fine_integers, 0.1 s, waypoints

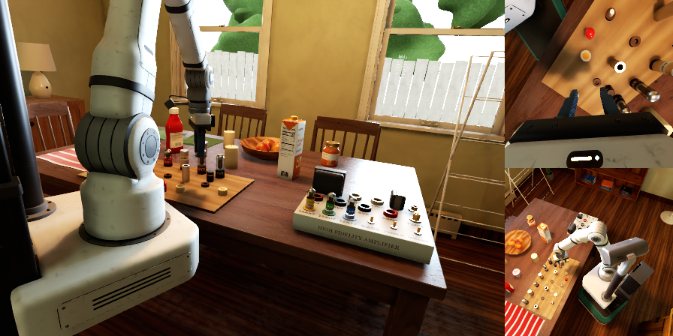R 373 232 140, 0 -1 -100, 36 93 -1, 42. Base. Camera -117 -536 400, 65 69 -32, 74 -67 6
37337,23245,14031,-5716,-30890,125,4216,0,0,0

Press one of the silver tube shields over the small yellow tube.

34033,32990,13923,-5573,-30949,-6,4216,54,1,-1
